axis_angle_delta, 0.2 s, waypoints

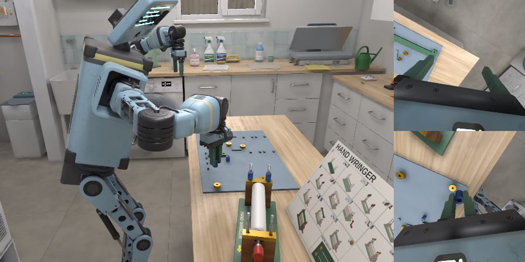R 326 -395 150, 1 0 -100, -93 -37 -1, 18. L 388 304 335, 0 0 -100, 0 100 0, 110. Base. Camera -57 -1338 689, 29 88 -38, 95 -32 -1

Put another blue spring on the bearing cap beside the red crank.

right position: -0.9 -5.9 1.3; rotation: -0.04 0.04 -1.00 5.9; gripper: 0.0
left position: 0.0 0.0 0.0
base: 0.0 0.0 0.0
